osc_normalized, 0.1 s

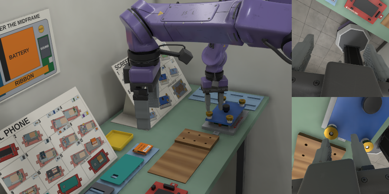R 406 -334 100, 0 0 -100, -96 -28 0, 38. L 518 277 394, 0 0 -100, 0 -100 0, 94. Base. Camera 328 1031 803, 22 -88 -43, -97 -21 -7

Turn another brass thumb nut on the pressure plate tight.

[0.022, -0.008, -0.016, -0.003, -0.005, 0.245, 0.18, 0.000, 0.000, 0.000, 0.000, 0.000, 0.000, -1.00, 0.000, 0.000, 0.000]
